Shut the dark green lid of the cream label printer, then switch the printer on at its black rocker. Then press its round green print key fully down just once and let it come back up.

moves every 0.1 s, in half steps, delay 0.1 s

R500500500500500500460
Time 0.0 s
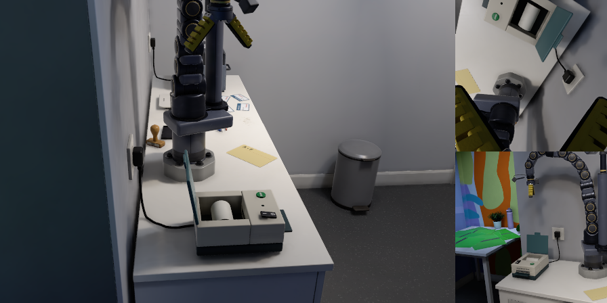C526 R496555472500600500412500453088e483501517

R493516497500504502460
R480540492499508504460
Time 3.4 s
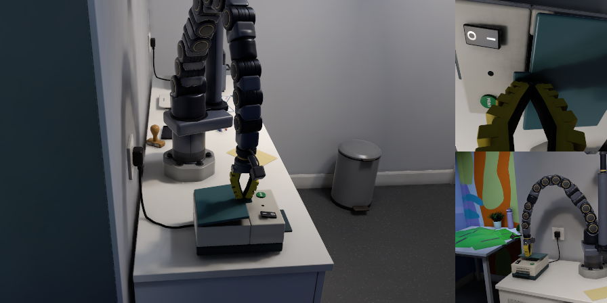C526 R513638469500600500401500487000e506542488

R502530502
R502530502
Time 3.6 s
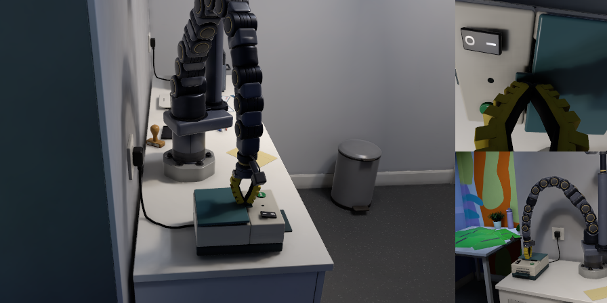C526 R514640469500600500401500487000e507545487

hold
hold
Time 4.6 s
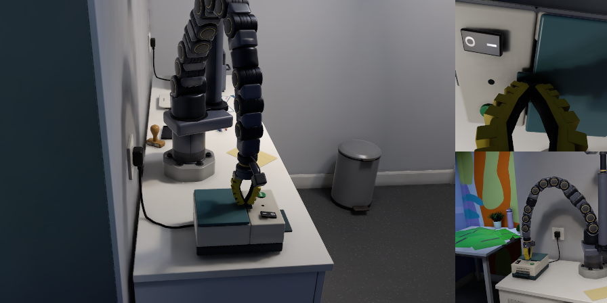C526 R514640469500600500401500487000e507546486

R528474470
R534492458
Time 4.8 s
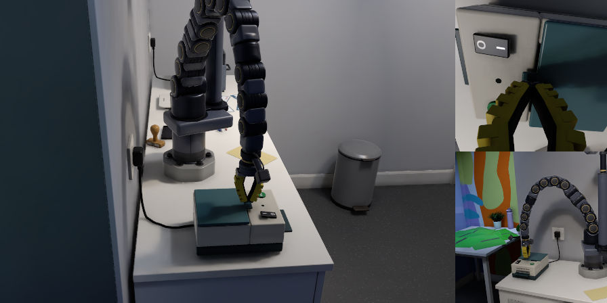C526 R516637467500600500401500487000e508544487

R533512461
R525524472
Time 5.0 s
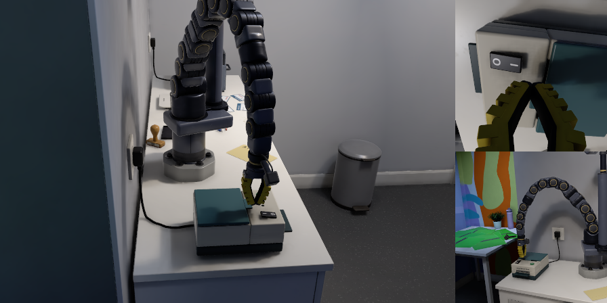C526 R520637462500600500401500487000e510544486

R512526487
R503524495
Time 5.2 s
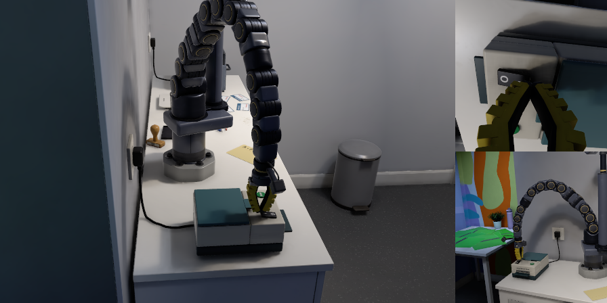C526 R522640460500600500401500487000e513547483

R500520498
R500512500
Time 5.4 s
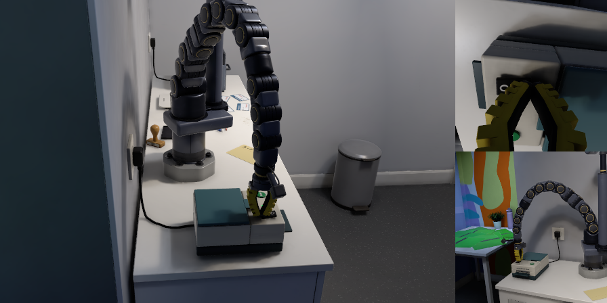C526 R522642460500600500401500487000e513550482

R500512500
hold
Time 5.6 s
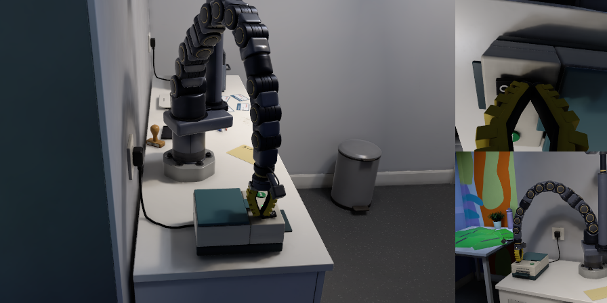C526 R522642460500600500401500487000e513550482

hold
R500496502
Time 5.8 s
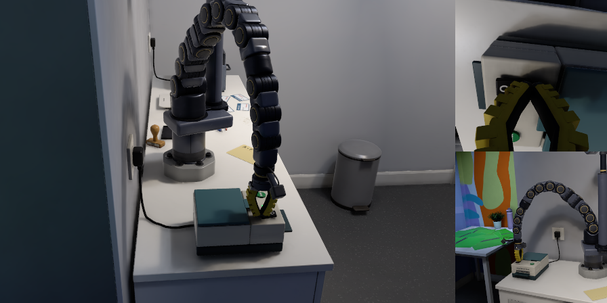C526 R522642460500600500401500487000e513550482

R501480506
R501472526
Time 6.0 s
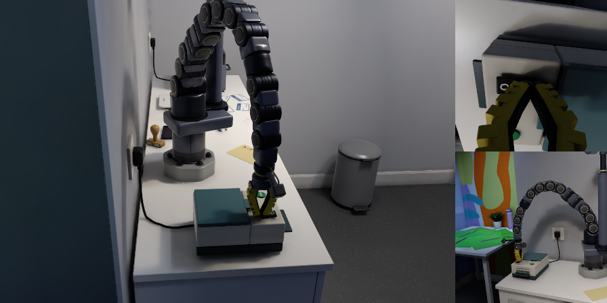C526 R522641460500600500401500487000e513549482

R502472551
R503484575
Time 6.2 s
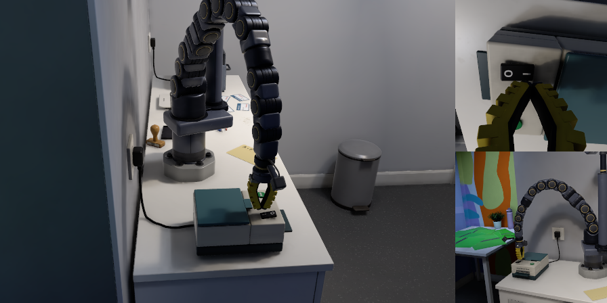C526 R523638464500600500401500487000e513546485

R503498585
R501512575
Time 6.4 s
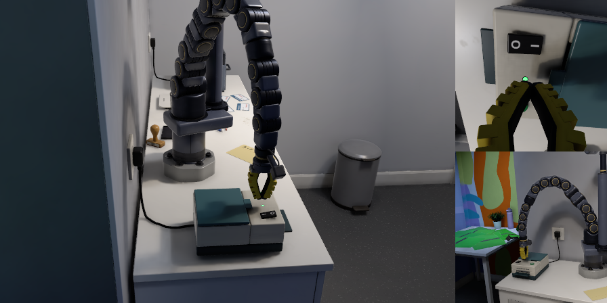C526 R523637473500600500401500487000e514543490

R502520551
R502524528
